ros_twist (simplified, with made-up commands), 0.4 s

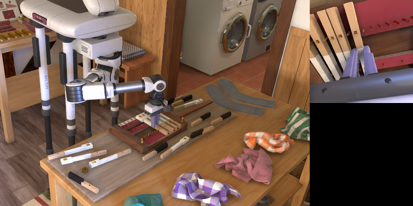R 613 -12 58, 0 0 -100, 1 -100 0, 11. Base. Camera 1625 -1131 1043, -58 64 -50, 71 70 7

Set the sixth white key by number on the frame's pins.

twist: {linear: {x: 0.000, y: 0.000, z: 0.000}, angular: {x: 0.00, y: 0.00, z: 0.00}}
gripper: {position: 0.026}
cmd_vel: {linear: {x: 0.000, y: 0.000}, angular: {z: 0.000}}
